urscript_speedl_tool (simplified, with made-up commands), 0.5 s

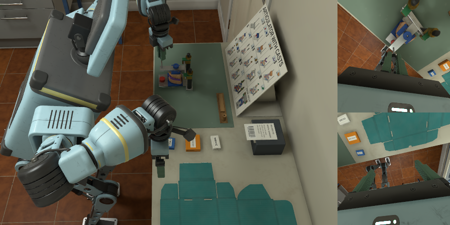R -36 928 583, 0 100 0, 2 0 -100, 110. L -44 1046 1153, 1 100 -1, 53 -1 -85, 13. Base. Camera 1206, -1 78 63, 100 1 0

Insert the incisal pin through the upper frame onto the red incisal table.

right: speedl(in_tool([0.000, 0.000, 0.000, 0.00, 0.00, 0.00]), a=5)
right: rq_move(0)
left: speedl(in_tool([0.000, 0.000, 0.060, 0.02, -0.01, 0.00]), a=5)
left: rq_move(249)
set_base([0.000, 0.000, 0.000])
